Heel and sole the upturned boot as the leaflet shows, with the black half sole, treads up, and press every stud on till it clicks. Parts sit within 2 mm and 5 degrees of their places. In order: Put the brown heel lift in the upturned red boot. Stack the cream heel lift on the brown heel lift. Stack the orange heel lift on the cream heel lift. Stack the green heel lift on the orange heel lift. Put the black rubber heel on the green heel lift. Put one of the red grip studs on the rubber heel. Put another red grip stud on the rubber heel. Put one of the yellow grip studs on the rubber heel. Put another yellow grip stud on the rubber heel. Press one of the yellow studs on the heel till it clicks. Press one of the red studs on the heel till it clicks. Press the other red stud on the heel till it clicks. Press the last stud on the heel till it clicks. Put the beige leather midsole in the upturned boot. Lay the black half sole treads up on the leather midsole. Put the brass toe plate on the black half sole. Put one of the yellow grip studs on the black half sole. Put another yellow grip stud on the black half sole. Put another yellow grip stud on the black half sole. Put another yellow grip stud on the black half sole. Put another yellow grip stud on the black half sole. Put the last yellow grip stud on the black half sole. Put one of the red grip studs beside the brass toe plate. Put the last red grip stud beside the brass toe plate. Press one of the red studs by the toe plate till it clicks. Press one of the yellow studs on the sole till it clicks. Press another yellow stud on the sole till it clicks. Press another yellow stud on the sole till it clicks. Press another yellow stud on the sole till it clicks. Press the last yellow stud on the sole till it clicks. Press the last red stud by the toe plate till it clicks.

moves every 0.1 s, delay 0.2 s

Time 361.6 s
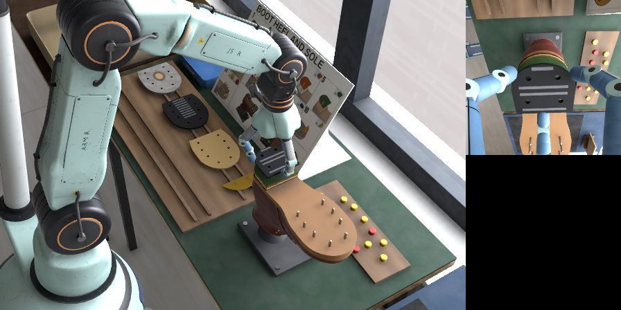C545 R522724467500600500600500496072t500456647i538522646m461522646e452622435

R500505499
R500505500
R500506500
R500506500
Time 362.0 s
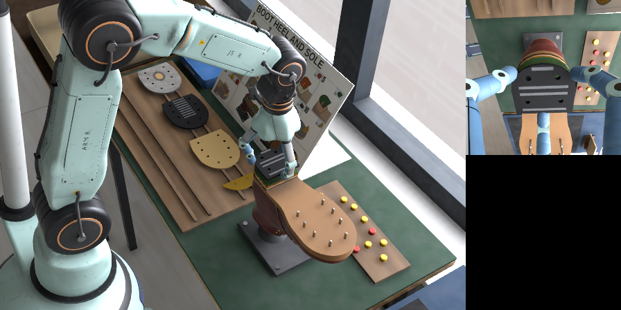C545 R522726467500600500600500496072t500456647i538522646m461522646e452622435

hold
hold
Ri489495498m511493498
hold
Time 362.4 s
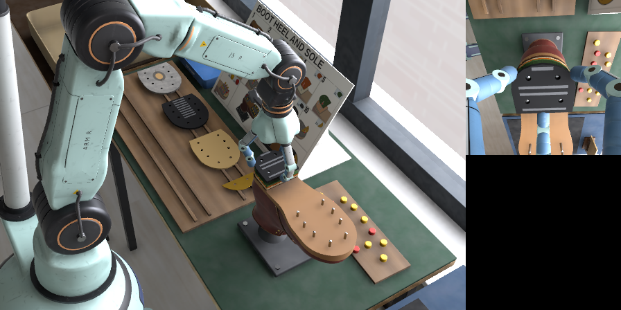C545 R522728467500600500600500496072t500456647i538522646m461522646e453622436

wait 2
R500502500
R500503500t500507499i492496499m508495499
R500503500t500502500i497498500m503498500
Rt500499500i501500500m499501500
Rt500497500i503502500m497502500
